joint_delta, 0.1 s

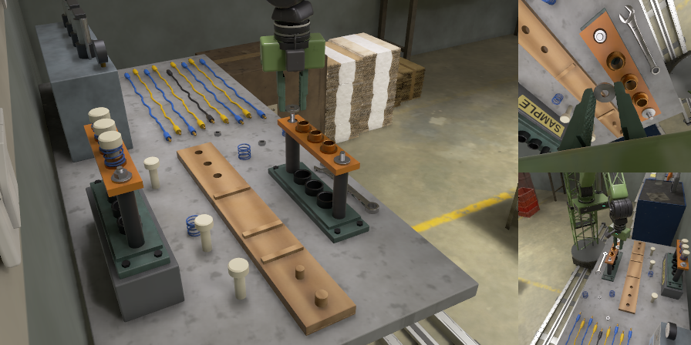R joints 10 42 90 1 49 -126, 917 -142 200, 0 1 -100, -90 -43 0, 28. Torso joints 688. Base. Camera 660 679 600, 32 -79 -53, -94 -35 -4

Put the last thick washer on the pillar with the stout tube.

R526512463498524475490 B500500500
